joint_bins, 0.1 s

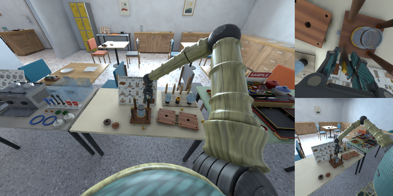R joints 128 41 24 103 -64 -50 -109, 730 -355 149, -1 0 -100, 57 82 -1, 34. Torso joints 635. Base. Head -27 41. Camera 126 -39 772, 67 -34 -66, -45 -89 0

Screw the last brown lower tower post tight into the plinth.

128 127 128 128 128 128 126 0 128 128 128 128 128 128
